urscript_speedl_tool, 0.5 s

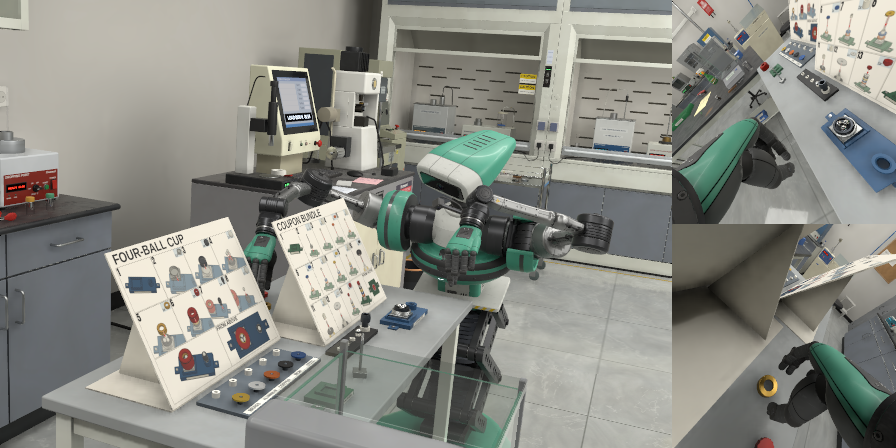R -146 562 1828, 1 100 -1, -23 -1 -97, 51, tips 15 14 125, 24 80 126, 7 80 126, -10 40 66, -21 39 60. L 324 489 1768, 0 100 -1, 45 1 89, 0, tips 15 -37 124, 16 -56 125, 6 -44 74, -10 -40 66, -21 -39 60. Base. Camera 612, 1 20 98, 100 -7 0

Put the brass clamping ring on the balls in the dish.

speedl(in_tool([0.011, 0.010, 0.040, 0.00, -0.02, 0.00]), a=5) # right
rq_move(119) # right
set_thumb([0.000, 0.000, 0.000]) # right
set_index([0.000, 0.000, 0.000]) # right
set_middle([0.000, 0.000, 0.000]) # right
set_ring([0.000, 0.000, 0.000]) # right
set_little([0.000, 0.000, 0.000]) # right
speedl(in_tool([0.000, 0.000, 0.000, 0.00, 0.00, 0.00]), a=5) # left
rq_move(255) # left
set_thumb([0.000, 0.000, 0.000]) # left
set_index([0.000, 0.000, 0.000]) # left
set_middle([0.000, 0.000, 0.000]) # left
set_ring([0.000, 0.000, 0.000]) # left
set_little([0.000, 0.000, 0.000]) # left
set_base([0.000, 0.000, 0.000])
